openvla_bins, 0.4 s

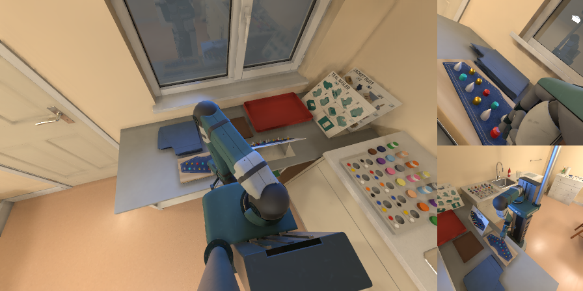R -54 144 927, -22 32 92, -46 -87 20, 0, tips 21 44 80, 18 46 124, 6 43 74. Base. Camera 933, 0 -51 -86

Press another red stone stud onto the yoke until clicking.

128 136 142 128 128 128 0 128 128 128 128 128 128 128 128 128 128 128 128
